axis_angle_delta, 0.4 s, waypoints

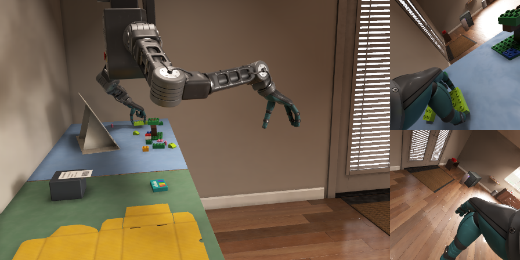R 506 -407 1020, 0 0 -100, 100 0 0, 96, tips 15 -12 123, 21 106 124, 4 106 125, -13 107 122. L 103 778 821, 1 1 -100, -100 2 -1, 39, tips 15 -8 124, 15 -82 125, 6 -44 65, -10 -41 57. Base. Camera -127 -1647 1334, 24 94 -23, 97 -25 -3

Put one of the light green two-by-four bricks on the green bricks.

right position: 0.0 0.0 0.0
left position: 1.5 -6.2 7.8; rotation: 0.00 0.01 -1.00 28.5; gripper: 2.4; thumb: 0.1 -1.5 -0.1; index: 0.1 1.5 -0.2; middle: 0.0 -0.1 -0.2; ring: 0.0 0.0 -0.1
base: 0.0 0.0 0.0
